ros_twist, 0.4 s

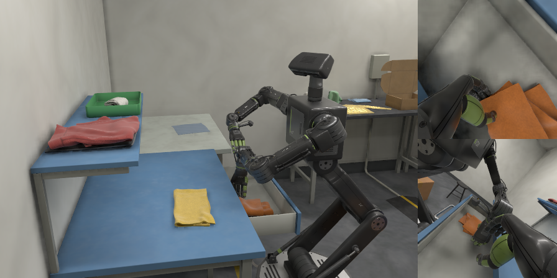R 300 -242 882, -1 35 -94, 1 94 35, 56, tips 15 11 124, 21 83 125, 4 83 125, -13 83 121, -28 86 109. L 329 -66 726, 9 67 -74, -9 75 66, 39, tips 15 -20 124, 21 -73 126, 4 -74 126, -13 -74 122, -28 -77 109. Base. Camera 725 1529 1574, -13 -94 -31, -99 15 -1

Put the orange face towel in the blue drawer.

right_twist: {linear: {x: 0.000, y: 0.000, z: 0.000}, angular: {x: 0.00, y: 0.00, z: 0.00}}
right_gripper: {position: 0.057}
right_thumb: {thumb_x: 0.000, thumb_y: 0.000, thumb_z: 0.000}
right_index: {index_x: 0.000, index_y: 0.000, index_z: 0.000}
right_middle: {middle_x: 0.000, middle_y: 0.000, middle_z: 0.000}
right_ring: {ring_x: 0.000, ring_y: 0.000, ring_z: 0.000}
right_little: {little_x: 0.000, little_y: 0.000, little_z: 0.000}
left_twist: {linear: {x: -0.001, y: 0.033, z: 0.000}, angular: {x: 0.00, y: 0.00, z: 0.00}}
left_gripper: {position: 0.039}
left_thumb: {thumb_x: 0.000, thumb_y: 0.000, thumb_z: 0.000}
left_index: {index_x: 0.000, index_y: 0.000, index_z: 0.000}
left_middle: {middle_x: 0.000, middle_y: 0.000, middle_z: 0.000}
left_ring: {ring_x: 0.000, ring_y: 0.000, ring_z: 0.000}
left_little: {little_x: 0.000, little_y: 0.000, little_z: 0.000}
cmd_vel: {linear: {x: 0.000, y: 0.000}, angular: {z: 0.000}}
